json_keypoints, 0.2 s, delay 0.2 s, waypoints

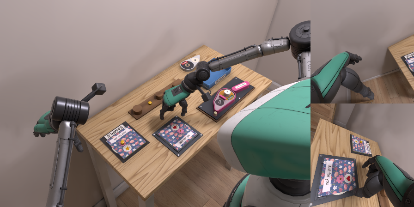R 472 -258 864, 1 0 -100, 66 75 0, 45, tips 15 6 124, 15 90 125, 6 44 74, -10 40 66, -21 39 59. L 583 133 1064, 0 0 -100, -100 0 0, 96, tips 15 12 123, 21 -106 124, 4 -106 125, -13 -107 122, -28 -104 102. Base. Camera 113 349 1682, 40 -55 -73, -81 -58 -1
{"right": {"points": [471.4, -257.7, 984.0, 450.7, -282.5, 863.9, 494.2, -233.5, 864.1], "thumb": [15.4, 6.3, 124.3], "index": [15.5, 89.6, 125.5], "middle": [6.2, 43.9, 74.1], "ring": [-10.0, 40.2, 66.0], "little": [-21.2, 39.0, 59.4]}, "left": {"points": [583.3, 133.0, 1184.4, 525.2, 133.0, 1064.5, 641.2, 133.2, 1064.4], "thumb": [15.1, 12.0, 123.1], "index": [21.1, -105.7, 124.2], "middle": [4.0, -106.2, 125.3], "ring": [-12.5, -106.9, 121.5], "little": [-28.1, -104.4, 102.2]}, "base": [0.0, 0.0, 0.000]}

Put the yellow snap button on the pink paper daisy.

{"right": {"points": [522.4, -271.4, 992.4, 510.1, -287.7, 872.3, 537.0, -255.5, 872.5], "thumb": [15.3, 23.4, 124.4], "index": [15.4, 73.2, 125.4], "middle": [6.3, 43.9, 74.2], "ring": [-10.0, 40.3, 65.5], "little": [-20.9, 39.0, 59.5]}, "left": {"points": [583.9, 133.1, 1184.8, 525.9, 133.1, 1064.8, 641.9, 133.3, 1064.7]}, "base": [0.2, -0.8, 0.000]}
